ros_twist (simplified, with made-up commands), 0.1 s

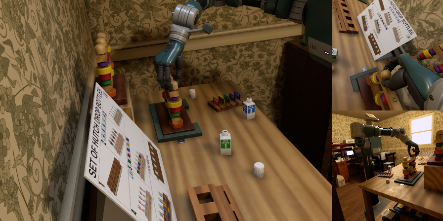R 587 -27 178, 1 1 -100, 77 63 1, 26, tips 14 26 125, 25 67 126, 7 67 126, -10 40 66, -22 39 59. Base. Camera 712 920 572, -9 -89 -45, -98 15 -10

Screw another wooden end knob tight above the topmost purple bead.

twist: {linear: {x: 0.000, y: 0.000, z: 0.000}, angular: {x: 0.03, y: 0.01, z: -0.14}}
gripper: {position: 0.010}
thumb: {thumb_x: 0.009, thumb_y: 0.115, thumb_z: -0.042}
index: {index_x: -0.012, index_y: -0.052, index_z: -0.025}
middle: {middle_x: -0.004, middle_y: -0.051, middle_z: -0.017}
ring: {ring_x: 0.000, ring_y: 0.000, ring_z: -0.010}
little: {little_x: 0.000, little_y: 0.000, little_z: -0.010}
cmd_vel: {linear: {x: 0.000, y: 0.000}, angular: {z: 0.00}}
